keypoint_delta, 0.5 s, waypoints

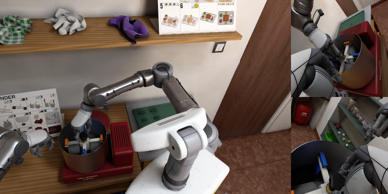R -246 857 623, -1 100 -1, -55 -1 -83, 19, tips 15 26 134, 17 76 135, 7 47 69, -11 46 61. L -367 787 484, -7 100 6, -62 0 -78, 10, tips 15 -32 134, 16 -70 136, 7 -46 80, -11 -43 71. Base. Camera 1915, 5 67 74, 100 -7 0

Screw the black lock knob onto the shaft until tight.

R500500499492500487508500512t505543481i507456479m500501499r500500500 L500500500498500496503500503t500500500i500500500m500500500r500500500 B500500500
